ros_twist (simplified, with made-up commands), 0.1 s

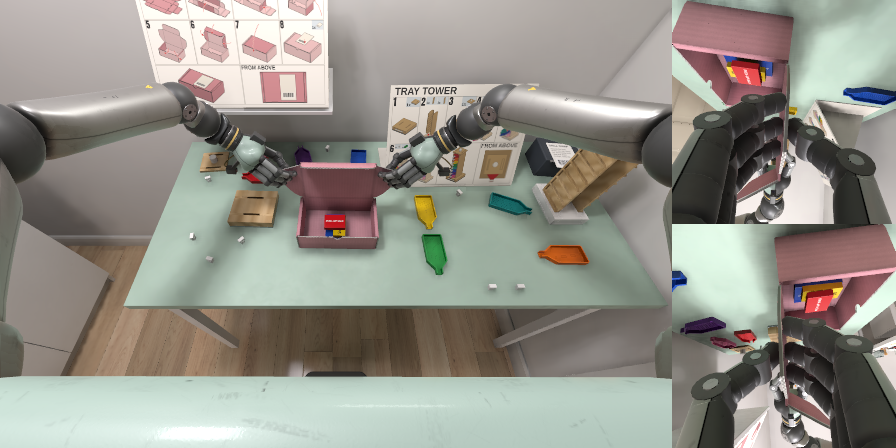R 650 -138 955, -3 71 -70, -100 1 5, 0, tips 0 -9 145, 23 6 147, 0 6 146, -23 6 146. L 655 132 954, -5 -72 -70, 100 -1 -6, 0, tips 0 9 145, 23 -6 146, 0 -6 147, -23 -7 146. Base. Head 0 56. Camera 128 0 1505, 56 0 -83, 0 -100 0

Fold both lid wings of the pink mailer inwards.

right_twist: {linear: {x: -0.019, y: 0.005, z: -0.005}, angular: {x: -0.01, y: 0.02, z: -0.61}}
right_gripper: {position: 0.000}
right_thumb: {thumb_x: 0.000, thumb_y: 0.000, thumb_z: 0.000}
right_index: {index_x: 0.000, index_y: 0.000, index_z: 0.000}
right_middle: {middle_x: 0.000, middle_y: 0.000, middle_z: 0.000}
right_ring: {ring_x: 0.000, ring_y: 0.000, ring_z: 0.000}
left_twist: {linear: {x: -0.029, y: 0.001, z: -0.010}, angular: {x: 0.00, y: -0.07, z: 0.60}}
left_gripper: {position: 0.000}
left_thumb: {thumb_x: 0.000, thumb_y: 0.000, thumb_z: 0.000}
left_index: {index_x: 0.000, index_y: 0.000, index_z: 0.000}
left_middle: {middle_x: 0.000, middle_y: 0.000, middle_z: 0.000}
left_ring: {ring_x: 0.000, ring_y: 0.000, ring_z: 0.000}
cmd_vel: {linear: {x: 0.000, y: 0.000}, angular: {z: 0.00}}
head: {pan: 0.00, tilt: 0.00}
